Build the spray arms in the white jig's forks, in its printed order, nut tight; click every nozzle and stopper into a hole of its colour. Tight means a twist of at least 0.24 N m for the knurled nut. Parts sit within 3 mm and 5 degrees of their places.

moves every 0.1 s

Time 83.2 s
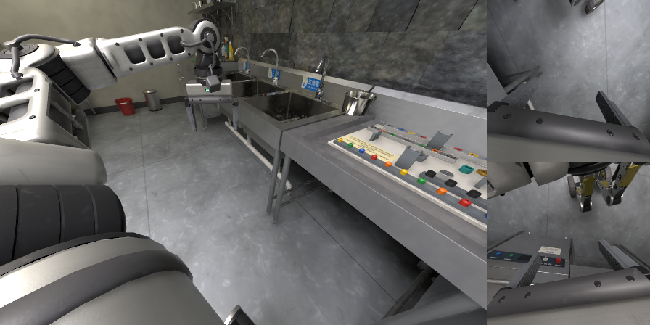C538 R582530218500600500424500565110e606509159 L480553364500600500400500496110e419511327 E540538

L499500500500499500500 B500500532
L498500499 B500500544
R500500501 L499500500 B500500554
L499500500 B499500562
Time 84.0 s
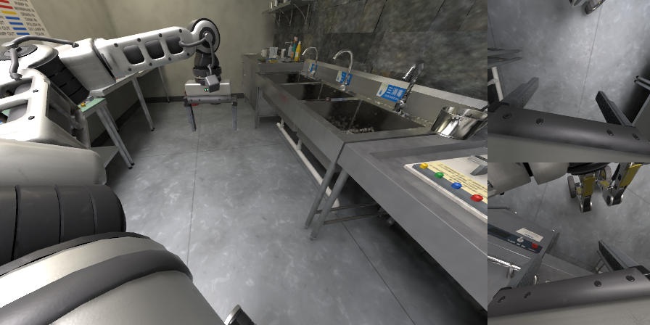C538 R582530218500600500424500565110e606509159 L480553364500600500400500495110e419511327 E540538

L499500500 B500500575
B500500571
B500500566
B500500559
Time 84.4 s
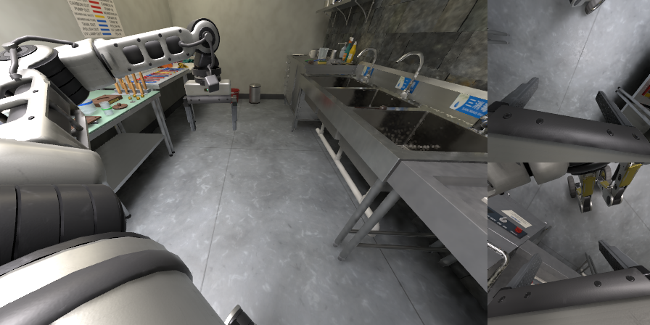C538 R582530218500600500424500565110e607509159 L480553364500600500400500495110e419511327 E540538

L501500500 B500500551
B500500541
B500500530
R500500499 L501500500 B500500518
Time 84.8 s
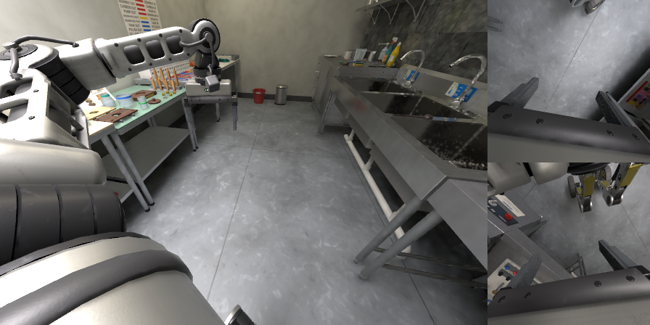C538 R582530218500600500424500565110e607509159 L480553364500600500400500495110e419511327 E540538

hold
R500500499 L501500500 B502500497
B506500489
B510500482
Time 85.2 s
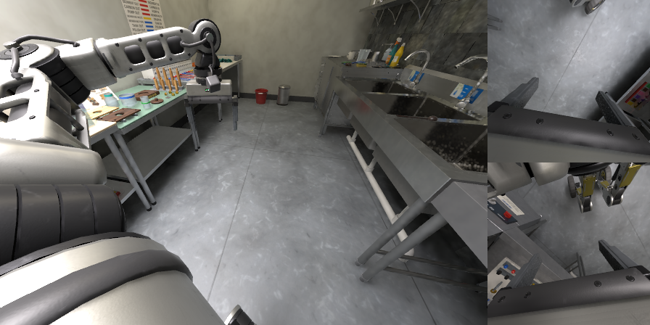C538 R582529218500600500424500565110e607509159 L480553364500600500400500495110e419511328 E540538

B514500475
L501500500 B518500468
L501500500500501500500 B522499462
R501500500 B526499456
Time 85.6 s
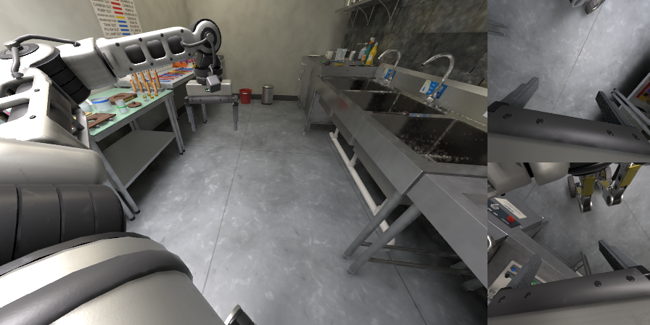C538 R582529218500600500424500565110e607509159 L480553364500600500400500495110e420511327 E540538

L501500500 B529499450
R500500500 B531498444
L501500500 B534498439
B537498434
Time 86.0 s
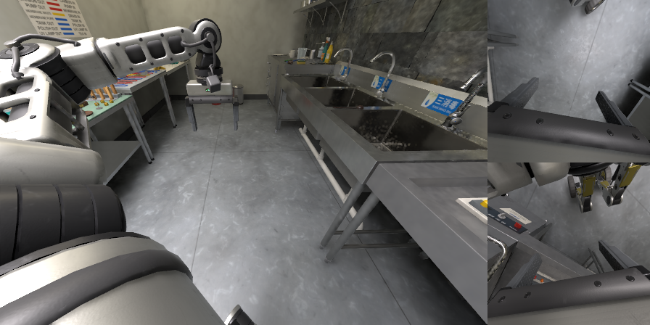C538 R582529217500600500424500565110e606509159 L481553364500600500400500496110e420511328 E540538

B539497430
B541497427
B543497424
B545497421
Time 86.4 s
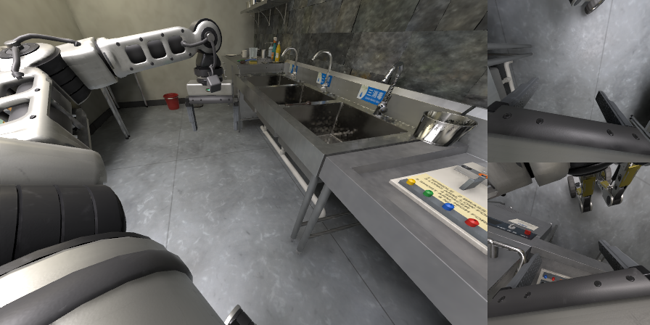C538 R582529217500600500424500565110e607509159 L481553364500600499400500496110e420511328 E540538

L501500500 B546497419
R501500499 B546496418
R500500499 B546496418
B546496418
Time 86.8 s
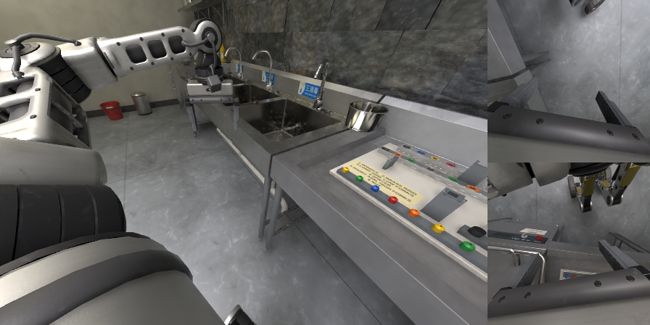C538 R582529217500600500424500565110e606509159 L481553364500600499400500496110e420511328 E540538

B546497418
B545497419
B544497421
B543497424
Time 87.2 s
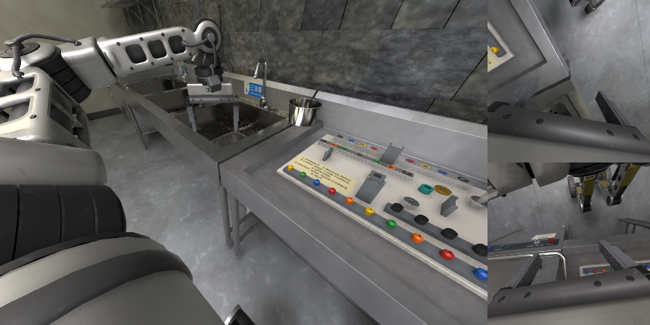C538 R582529217500600500424500565110e606509159 L481553364500600499400500496110e420510328 E540538

B542497427
B540497430
B537498434
B534498439
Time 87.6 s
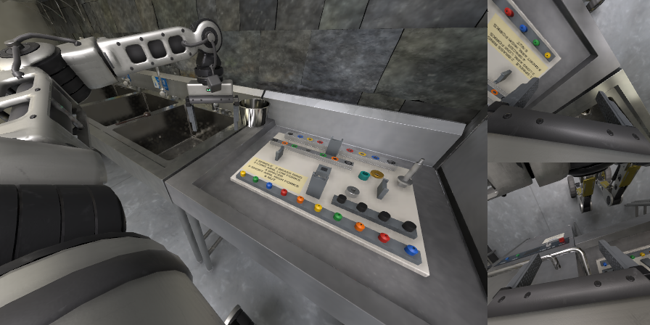C538 R582529217500600500424500565110e606509159 L481553364500600499400500496110e420510328 E540538

L499500500 B531498444
B528499450
R500500500 L499499500 B525499455
B522499461
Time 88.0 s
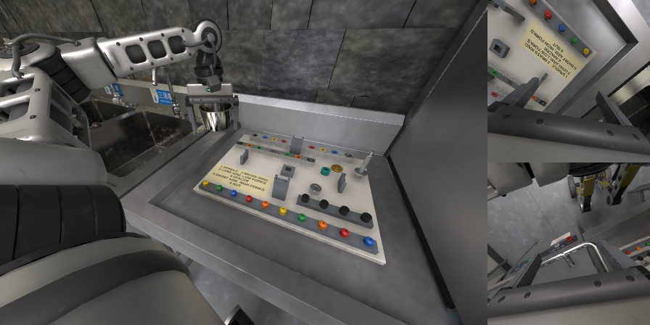C538 R582529217500600500424500565110e606509159 L481553364500600499400500496110e420511327 E540538

B518499468
R500500500 B514500475
L499500499 B510500482
R500500501 L498500499 B506500489
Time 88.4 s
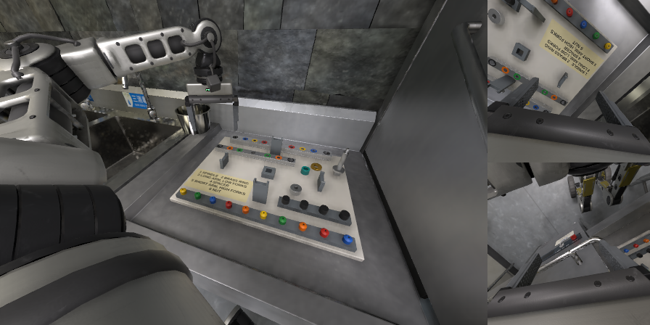C538 R582529217500600500424500565110e606509159 L480552364500600499400500496110e420511327 E540538

L499500500 B503500494
B501500490
B500500477
R500500499 B500500461
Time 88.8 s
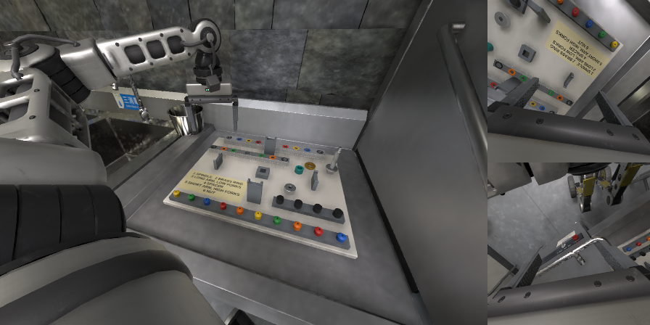C538 R582529218500600500424500565110e607509159 L480553364500600500400500496110e419511327 E540538

L501500500 B500500447
R500500499 L501500500 B500500438
L501500500 B500500433
B500500433
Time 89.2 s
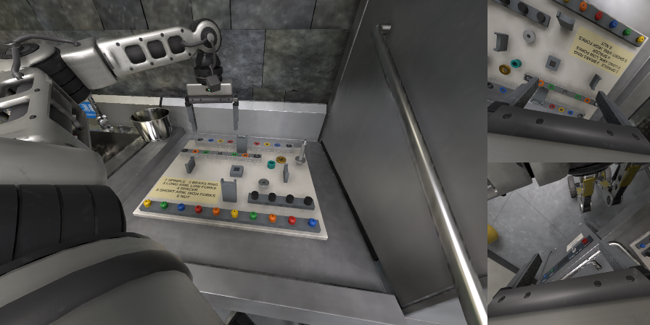C538 R582529217500600500424500565110e606509159 L481553364500600500400500496110e420511328 E540538

B500500438
B500500447
B500500459
B500500475
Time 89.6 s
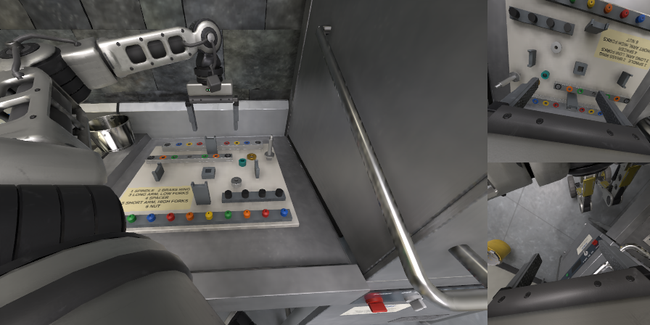C538 R582529217500600500424500565110e606509159 L481553364500600500400500496110e420511328 E540538

L499500500 B500500491
R500500501 L498500500
hold
hold
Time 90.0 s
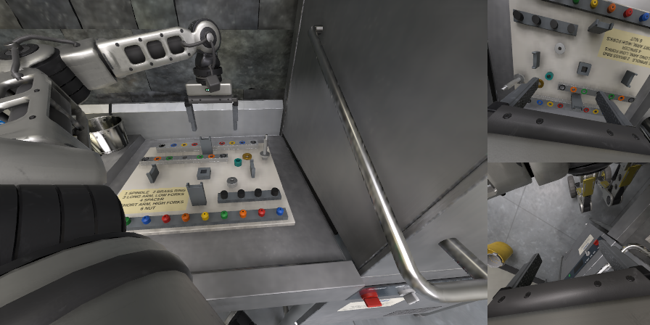C538 R582529218500600500424500565110e607509159 L480553364500600500400500496110e419511327 E540538

hold
L501494500
L504489502501500500460
L515491508501500500460
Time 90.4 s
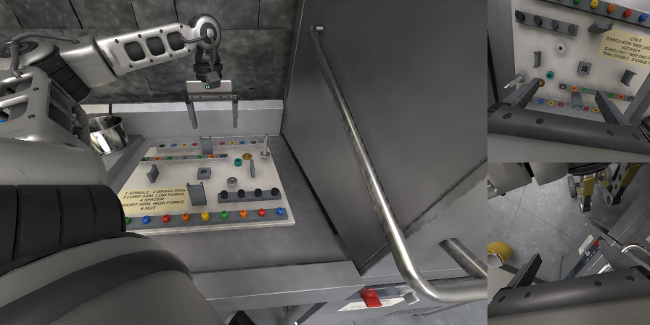C538 R582529218500600500424500565110e607509159 L481550364500600500400500496092e420510328 E540538

L527496514500500500460
L536505520500499500476
L541512522
L543515523e546489513
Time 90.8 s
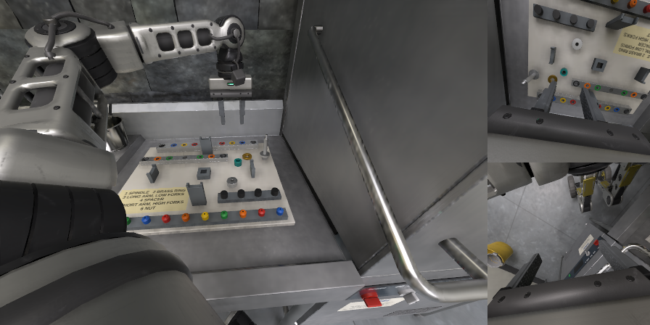C538 R582529218500600500424500565110e606509159 L495552372500600500400500495046e435503333 E540538

L544515523
L544515523500499500500
L542516523
L537518520501499499500
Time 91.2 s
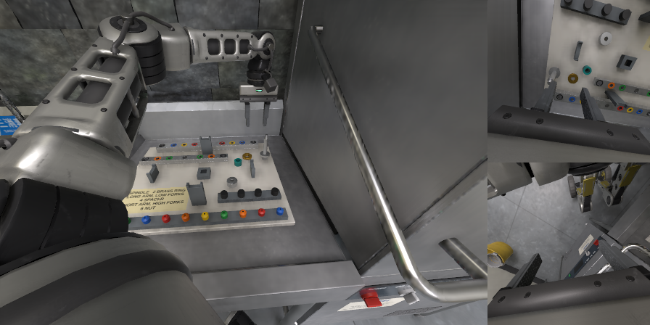C538 R582529218500600500424500565110e606509159 L514558382499600499400499494046e458503338 E540538

L530519516
L518516510
L507513504
L500508501
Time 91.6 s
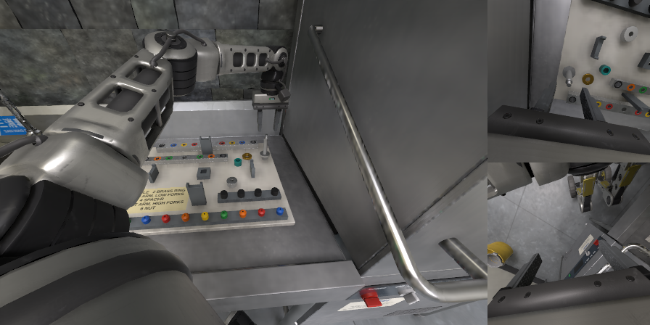C538 R582529218500600500424500565110e606509159 L523565386500600500400500493046e469508339 E540538

hold
hold
hold
L500503500
L500508500
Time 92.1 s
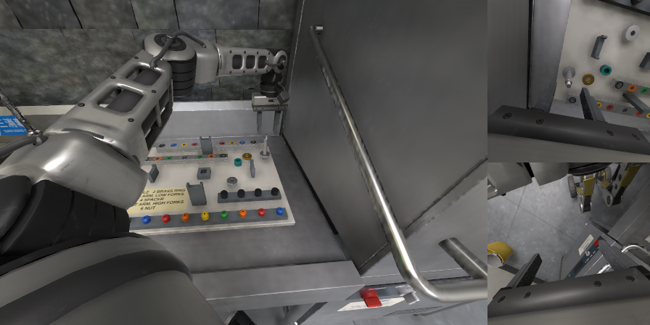C538 R582529218500600500424500565110e606509159 L523566387500600501400501493046e468508339 E540538

L500515500
L500521500
L500523500
L500522500
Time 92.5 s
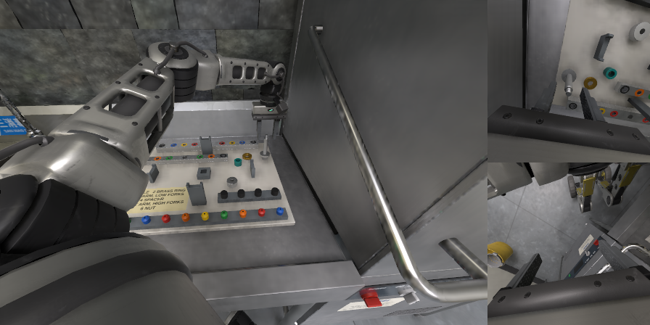C538 R582529218500600500424500565110e606509159 L523575386500600500400500493046e468512340 E540538

L500516501
L500511500e504501501
Le503498500
L501500500500500500500
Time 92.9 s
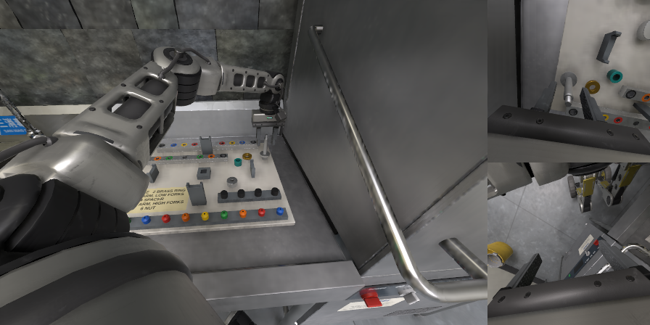C538 R582529218500600500424500565110e606509159 L523580387500600500400500493046e469513340 E540538

L500500500
L500500500500500500460
L500500500500500500460
L500500500500500500460
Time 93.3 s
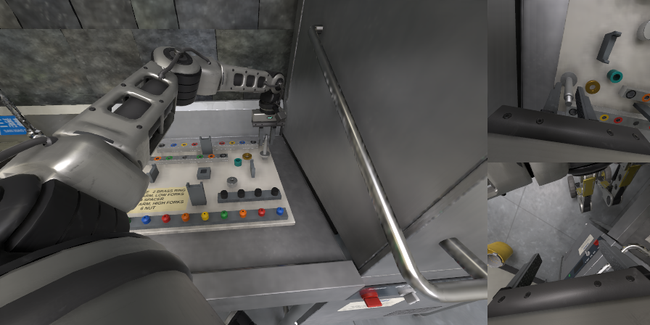C538 R582529218500600500424500565110e606509159 L523580387500600500400500493015e469513340 E540538

L500500500500500500485
L500499500
L500494500
L498488498
L487482494
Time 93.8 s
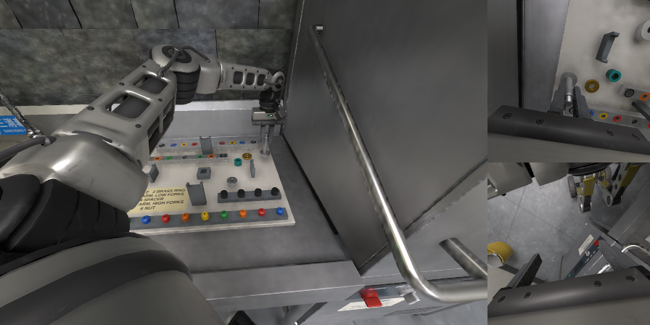C538 R582529218500600500424500565110e606509159 L523577386500600500400500493015e468512340 E540538

L475479489e466490499
L463484484e452496498
L455492480e446499495
L453496479
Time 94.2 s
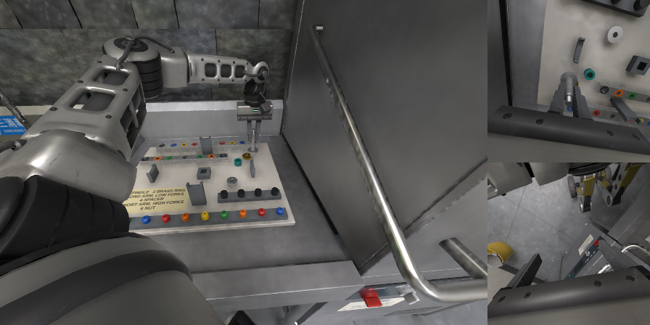C538 R582529218500600500424500565110e606509159 L508571380500600501400500493015e448509339 E540538

L453496478
L452496478e449518486
L451496478499500501500e452521483
L451496479e455520479
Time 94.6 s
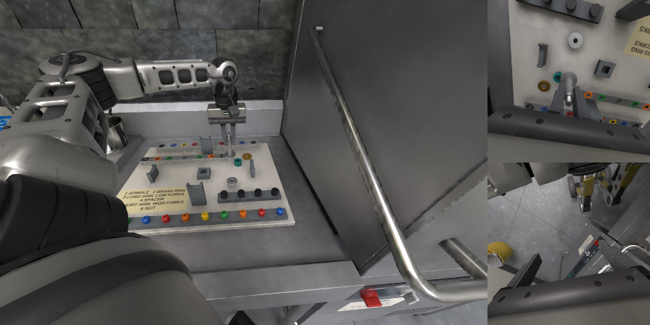C538 R582529218500600500424500565110e607509159 L487570370500600501400500493015e425516332 E540538

L453497479
L457500481
L464503484
L478507490
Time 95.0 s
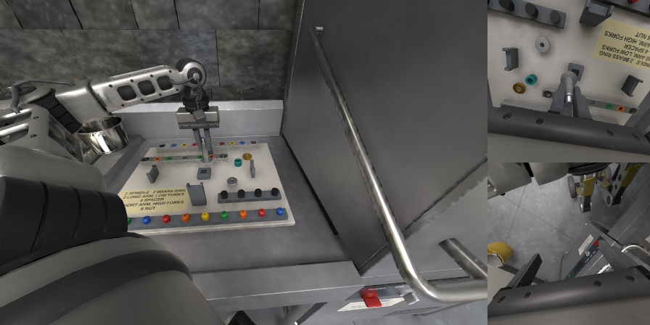C538 R582530218500600500424500565110e607509159 L468570362500600500400500493015e409526322 E540538

L491510496
L498507499
hold
L500500500
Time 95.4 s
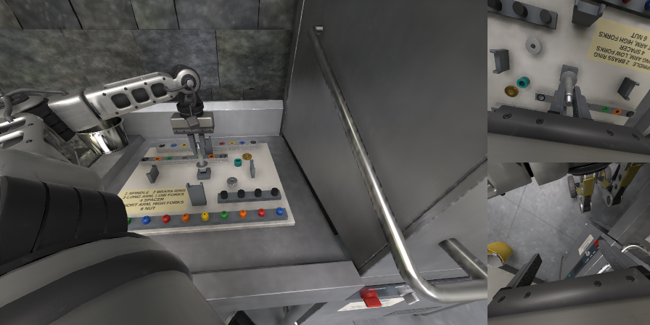C538 R582530218500600500424500565110e607509159 L466573361500600500400500493015e407528320 E540538

hold
hold
L500502500
L501505501
L501507501
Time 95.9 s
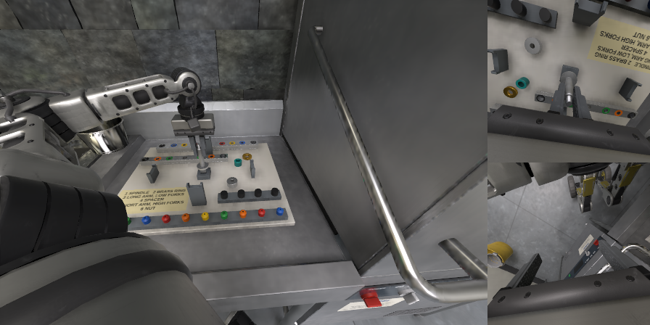C538 R582530218500600500424500565110e607509159 L466575361500600500400500493015e407528320 E540538

L500508500
L500509500
L500511500
L500507500
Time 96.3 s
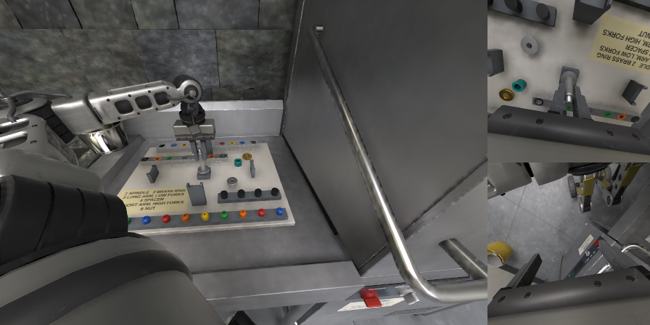C538 R582530218500600500424500565110e607509159 L466579361500600500400500493015e407529320 E540538

L500506500
hold
hold
L500501500500500500514
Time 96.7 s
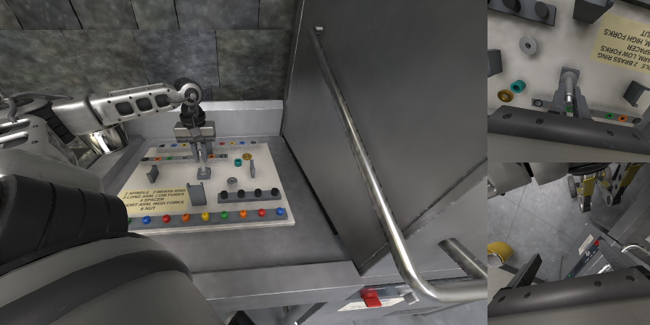C538 R582530218500600500424500565110e607509159 L466580361500600500400500493017e407529320 E540538

hold
hold
hold
L500499500
L500495500
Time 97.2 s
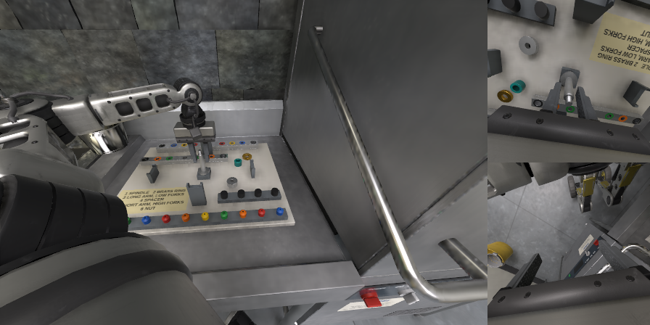C538 R582530218500600500424500565110e607509159 L466580361500600500400500493029e407529320 E540538

L500488500
L500477500
L501468501500499500531
L507466505500498500500
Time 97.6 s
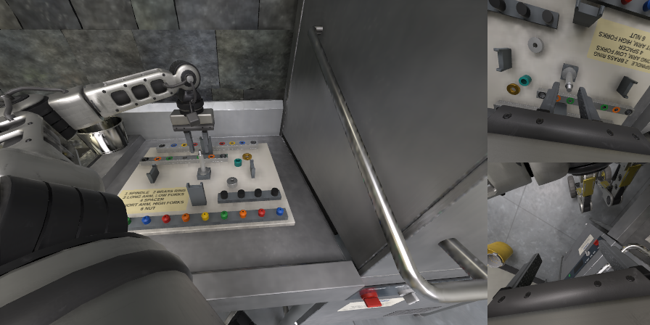C538 R582530218500600500424500565110e607509159 L467569362500600500400500492051e408528321 E540538

L514471510500497500500
L524491517500494500500
L533512523500491500500e529478520
L536523525500491500500e534480521
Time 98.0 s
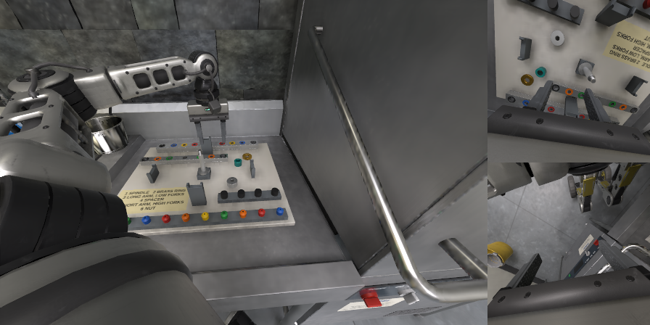C538 R582530218500600500424500565110e606509159 L478567370500600500402500482060e417520328 E540538

L536523526500491500500e537484520
L536524526500490500500e540490519
L536524526501490499500e542495518
L536524526501491499500
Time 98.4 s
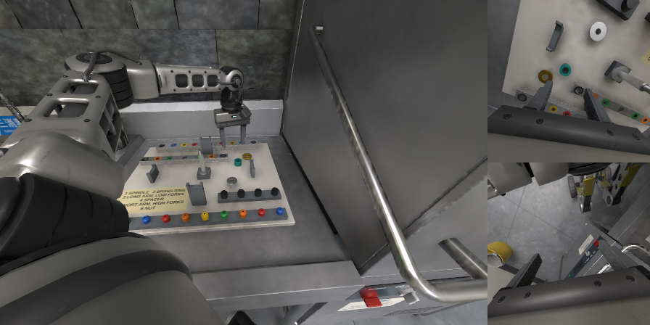C538 R582529218500600500424500565110e606509159 L494577381500600500405500468060e435514337 E540538

L535524525500492500500
L528527520500493500500
L519529514501495499500
L509524507501497499500
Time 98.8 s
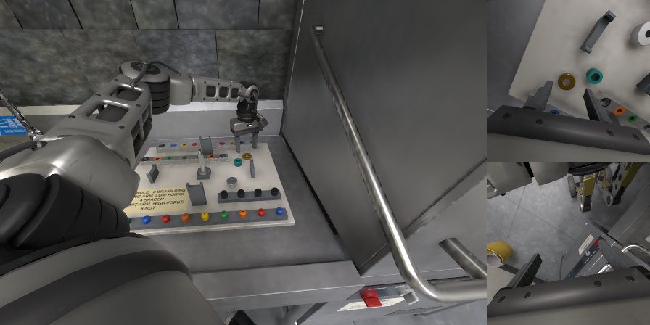C538 R582529218500600500424500565110e606509159 L505589389500600500409500460060e452518341 E540538

L503516503
L501508501
hold
hold
L499500500
